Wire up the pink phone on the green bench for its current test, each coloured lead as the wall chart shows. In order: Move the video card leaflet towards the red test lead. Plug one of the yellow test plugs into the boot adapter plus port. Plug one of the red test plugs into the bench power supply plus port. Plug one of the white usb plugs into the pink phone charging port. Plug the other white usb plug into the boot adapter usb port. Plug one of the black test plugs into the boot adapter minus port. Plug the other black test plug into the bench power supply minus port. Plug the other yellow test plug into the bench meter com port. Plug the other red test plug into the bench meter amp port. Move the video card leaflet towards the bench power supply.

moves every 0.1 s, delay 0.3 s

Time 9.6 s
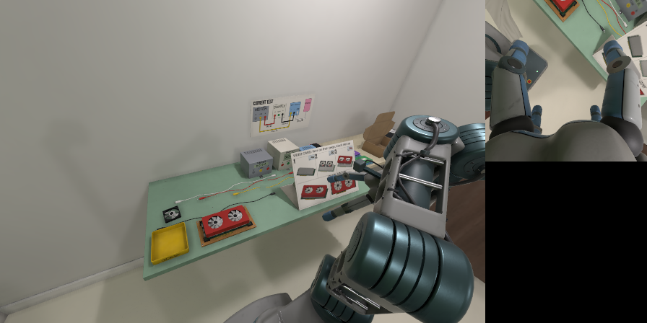C534 R579593335473590534590511542160t500407658i593500658m500593658r407500658e551556281 E472534

hold
R500497500
R500490500e500491500
R500482500e500482500
R500477500e500478499
R500476500e500479499
R500479500e500479500
R500486500e499481502
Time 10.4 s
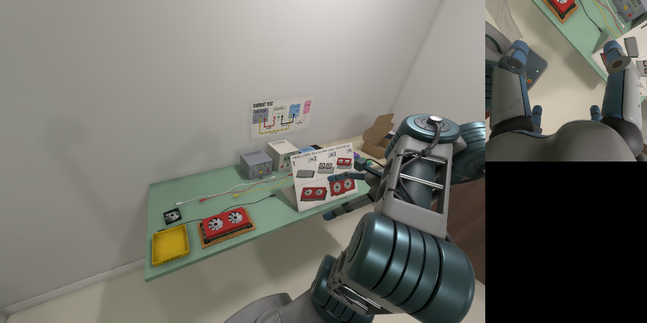C534 R579593335473590534590511542160t500407658i593500658m500593658r407500658e551557280 E472534

Re499490502
hold
hold
hold
hold
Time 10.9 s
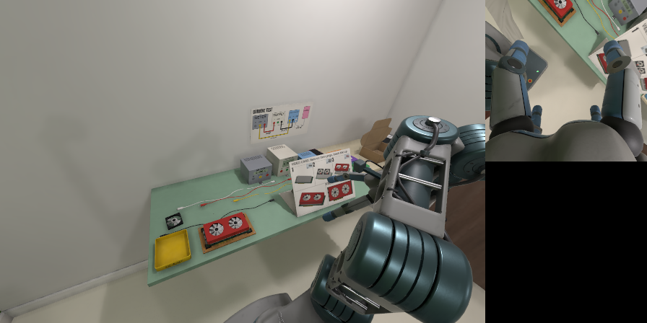C534 R579594335473590534590511542160t500407658i593500658m500593658r407500658e551556281 E472534

B500500499
B500500494
B500500485
B500500475
B500500466
B500500459
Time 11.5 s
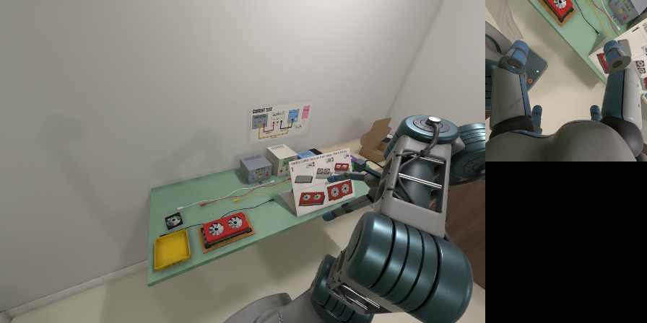C534 R579593335473590534590511542160t500407658i593500658m500593658r407500658e551556281 E472534

B500500452
B500500446
R500500499 B500500439
B500500434
B500500429
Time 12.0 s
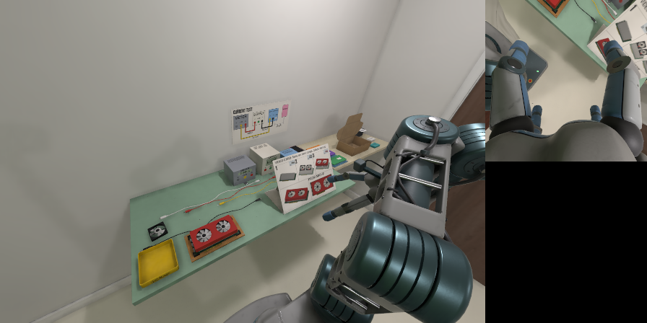C534 R579593335473590534590511542160t500407658i593500658m500593658r407500658e551556281 E472534

B500500425
B500500422
B500500421
B500500420
B500500419
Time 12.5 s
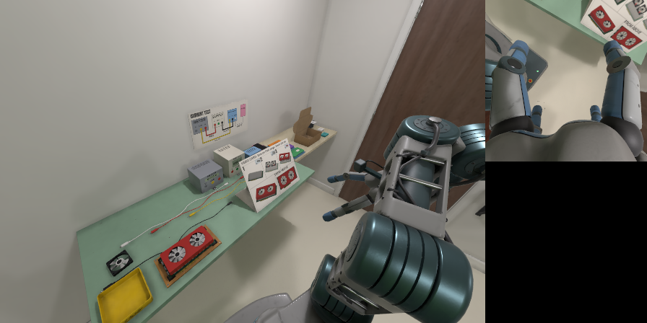C534 R579593335473590534590511542160t500407658i593500658m500593658r407500658e551556281 E472534

R501500500 B500500419
B500500422
B500500425
B500500429
R499500500 B500500433
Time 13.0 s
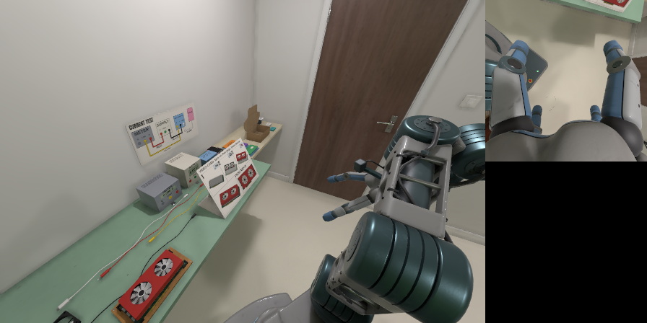C534 R580593335473590534590512542160t500407658i593500658m500593658r407500658e551556281 E472534

B500500439
B500500445
B500500452
B500500460
B500500468
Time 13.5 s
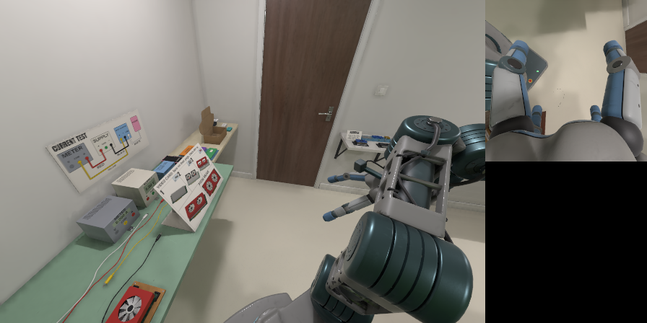C534 R580593335473590534590512542160t500407658i593500658m500593658r407500658e551556281 E472534

B500500476
R499500501 B500500484
hold
B505500499
B515500501
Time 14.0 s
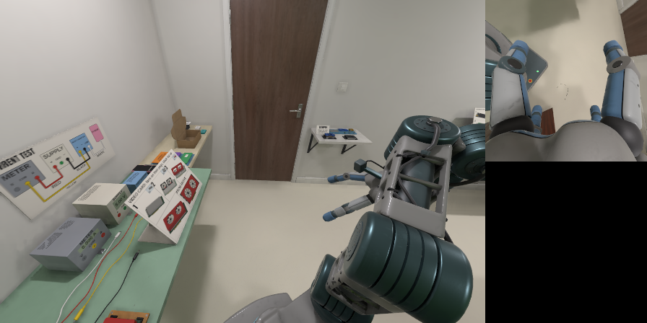C534 R580593335473590534590512542160t500407658i593500658m500593658r407500658e551556281 E472534

B526500501
B537500501
B547500500
B555500500
B560500500
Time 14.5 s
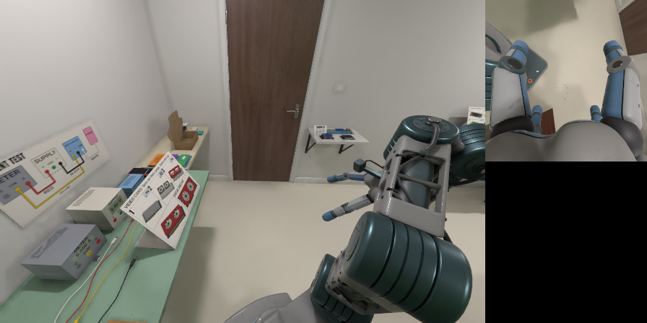C534 R579593335473590534590511542160t500407658i593500658m500593658r407500658e550556281 E472534

B562500500
B563500500
B561500500
B557500500
B550500500
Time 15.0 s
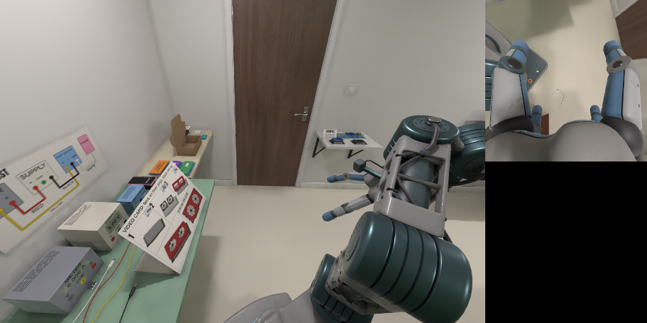C534 R579593335473590534590511542160t500407658i593500658m500593658r407500658e551556281 E472534

B541500500
B531500500
B520500500
hold
B502500500
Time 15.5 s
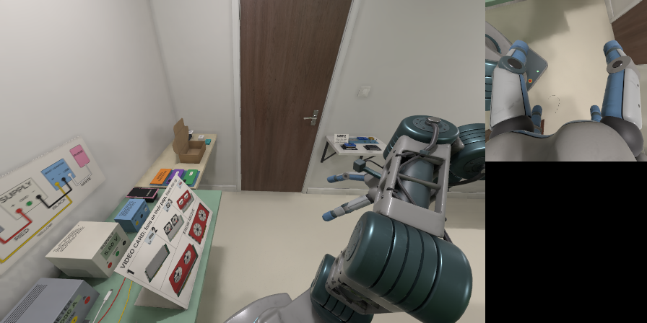C534 R579593335473590534590511542160t500407658i593500658m500593658r407500658e551556280 E472534

R501499498
B502500500
B503500500
B504500500
B505500500
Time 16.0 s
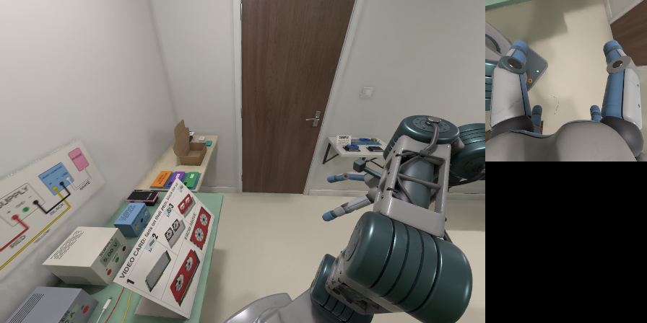C534 R579593335473590534590511542160t500407658i593500658m500593658r407500658e551556281 E472534

B507500500
B507500500
B508500500
B508500500
B509500500
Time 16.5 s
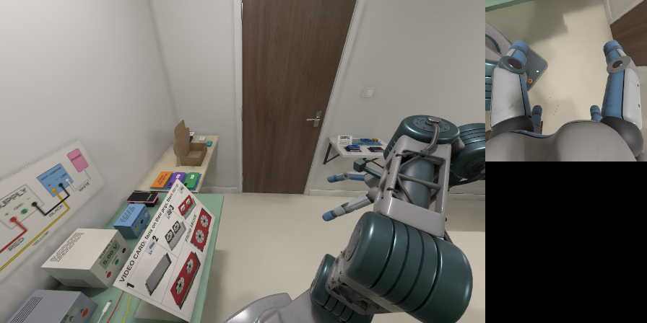C534 R579593335473590534590511542160t500407658i593500658m500593658r407500658e551556281 E472534

B510500500
B510500500
B510500500
B510500500
B510500500
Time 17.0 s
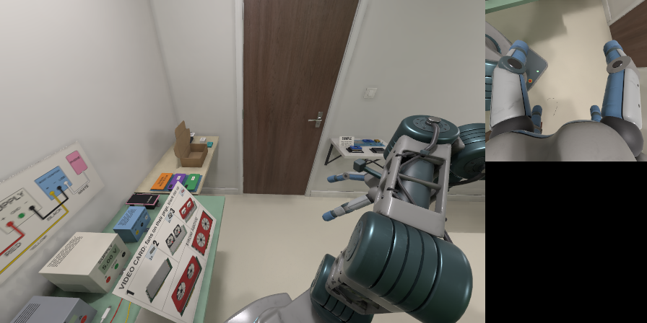C534 R579593335473590534590511542160t500407658i593500658m500593658r407500658e551556281 E472534

B511500500
B511500500
B510500500
B509500500
B509500500
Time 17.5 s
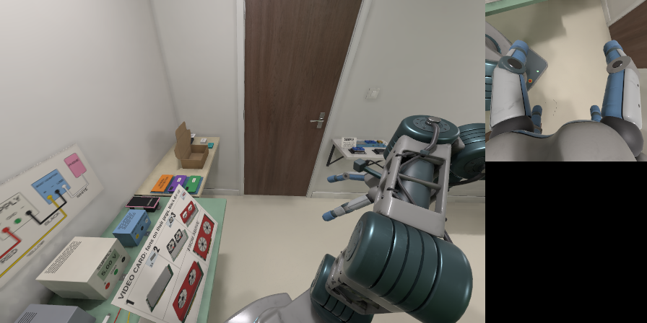C534 R579593335473590534590511542160t500407658i593500658m500593658r407500658e551556281 E472534

B509500500
B509500500
B508500500
B507500500
B506500500
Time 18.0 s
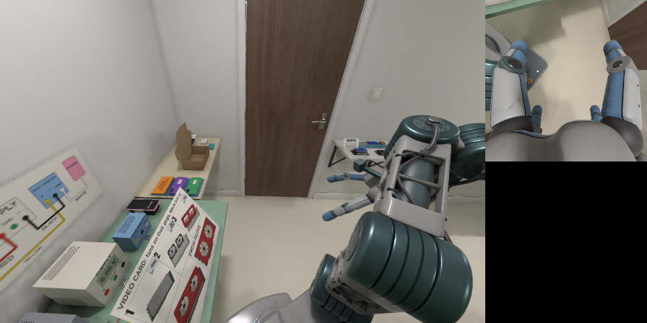C534 R579593335473590534590511542160t500407658i593500658m500593658r407500658e551556281 E472534

B505500500
B504500500
B504500500
hold
hold
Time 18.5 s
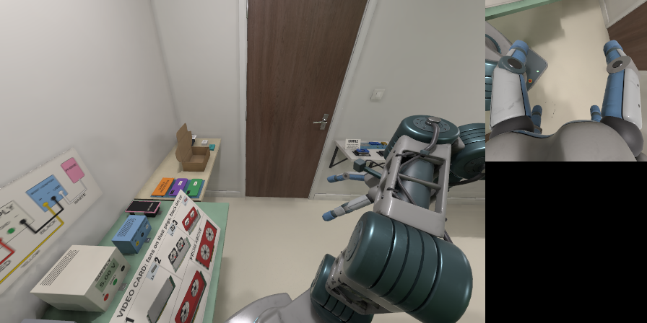C534 R579593335473590534590511542160t500407658i593500658m500593658r407500658e551556281 E472534

B501500500
hold
hold
B501500500
B502500500
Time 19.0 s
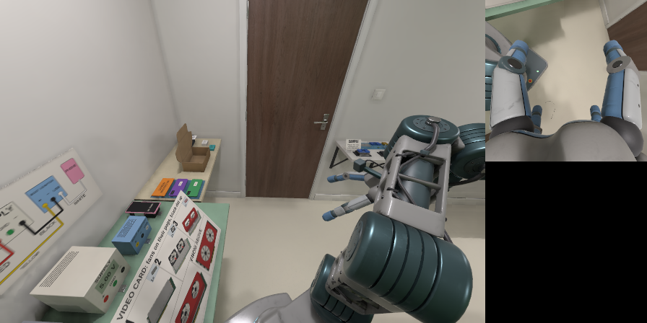C534 R579593335473590534590511542160t500407658i593500658m500593658r407500658e550556281 E472534

B503500500
B504500500
B504500500
B504500500
B504500500
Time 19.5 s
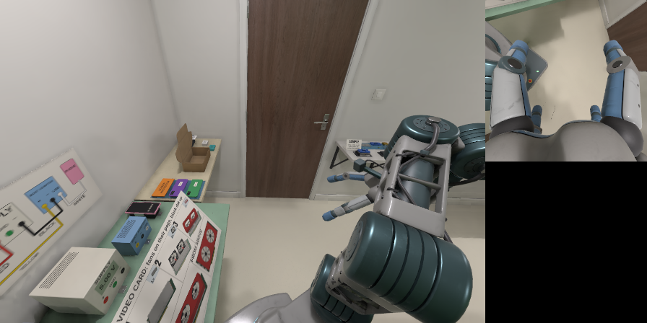C534 R579593335473590534590511542160t500407658i593500658m500593658r407500658e551556281 E472534

B505500500
B505500500
B505500500
B505500500
B505500500
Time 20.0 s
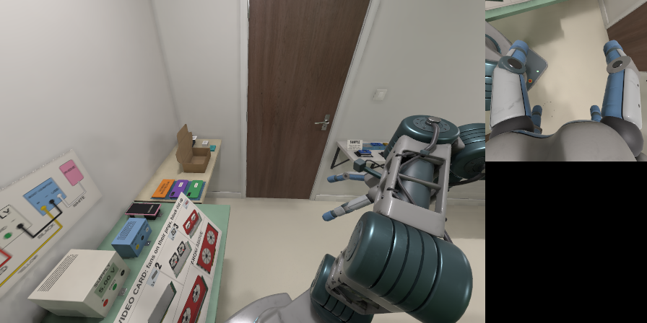C534 R579593335473590534590511542160t500407658i593500658m500593658r407500658e551556281 E472534

B505500500
B505500500
B505500500
B505500500
B500500500
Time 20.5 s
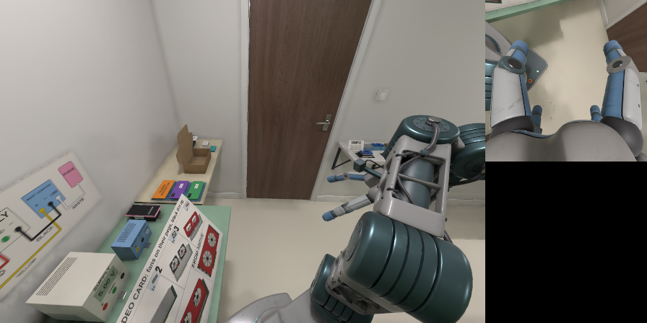C534 R579593335473590534590511542160t500407658i593500658m500593658r407500658e551556281 E472534

hold
hold
hold
hold
hold
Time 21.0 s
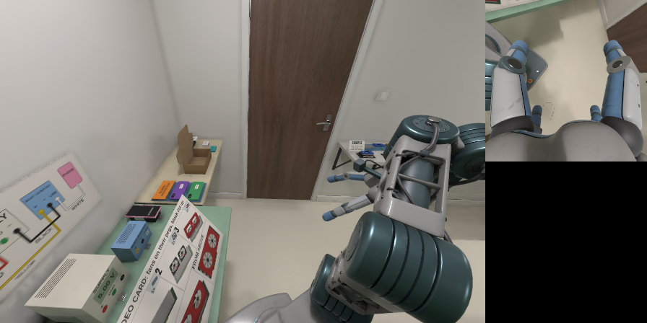C534 R579593335473590534590511542160t500407658i593500658m500593658r407500658e551556281 E472534

hold
hold
hold
hold
hold
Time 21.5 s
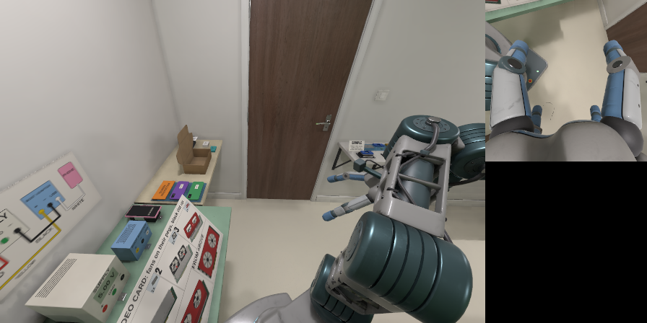C534 R579593335473590534590511542160t500407658i593500658m500593658r407500658e551556281 E472534

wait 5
B499500500
B497500500
B495500500
B495500500
B501500500
E510504
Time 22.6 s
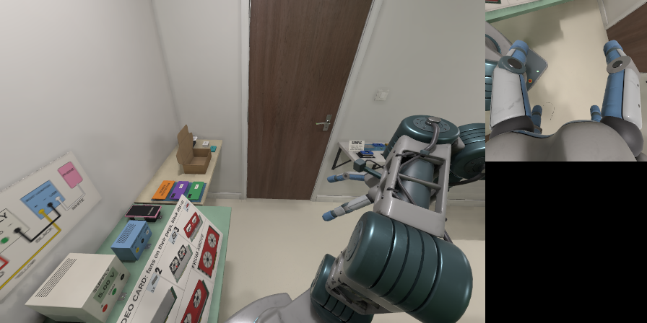C534 R579593335473590534590511542160t500407658i593500658m500593658r407500658e551556281 E472534

E532512
E561524
E592536
E619546
E640554
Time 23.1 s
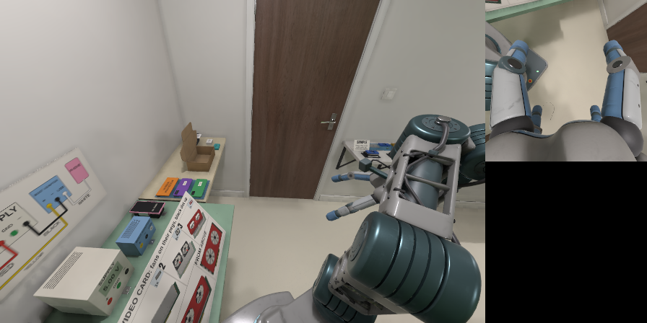C535 R584593332475590535592511537160t500407658i593500658m500593658r407500658e553555278 E475535

E653559
E658562
E655561
E643556
E623548
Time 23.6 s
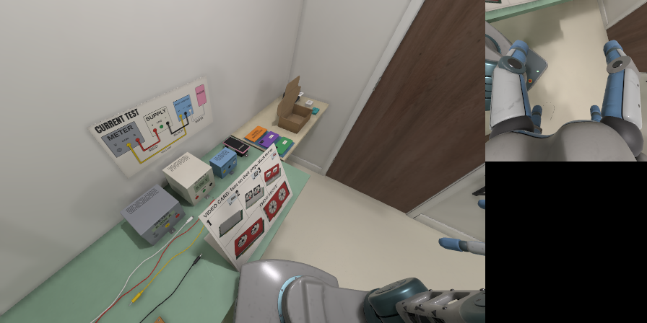C549 R628589265501590543596511475160t500407658i593500658m500593658r407500658e571551242 E512549

E597537
E565525
hold
hold
hold
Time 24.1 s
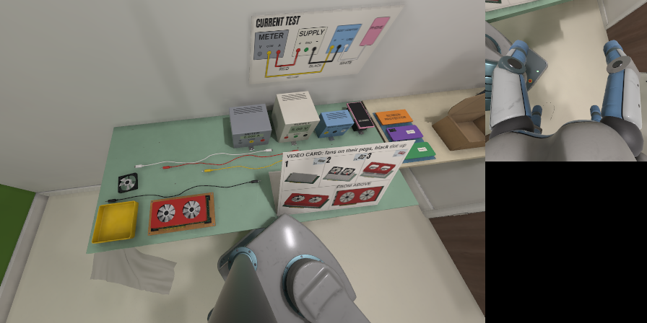C566 R615585175530590531553511416160t500407658i593500658m500593658r407500658e558547197 E555566

hold
hold
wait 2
B499500503
B498500515
B496500532
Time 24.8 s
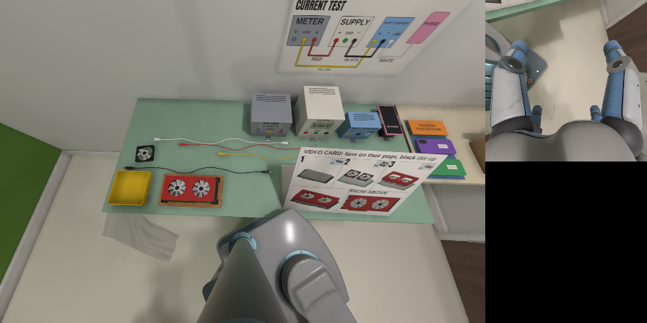C568 R607584163534590527542511410160t500407658i593500658m500593658r407500658e552546191 E562569

B494500549
R500500501 B493500559
B492500565
R501500501 B492500565
B492500560
